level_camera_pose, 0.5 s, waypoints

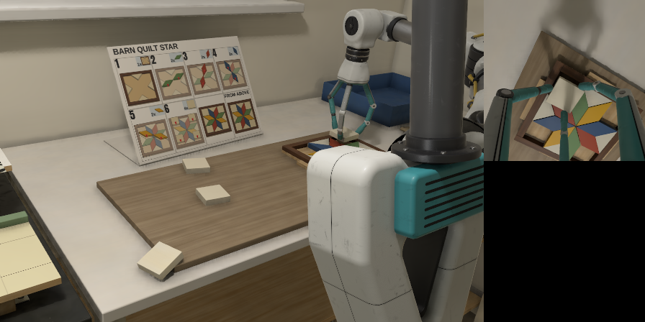R 319 472 1283, 1 100 4, 58 3 -81, 60, tips 0 -33 199, 33 19 199, -33 19 199. Base. Camera 1316, 3 41 91, 100 -7 0
R580618571501600504558503419060t500500500i500500500m500500500 B500500500

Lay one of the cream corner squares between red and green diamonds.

R581619573501600506559504419045t500501500i495499499m505499499
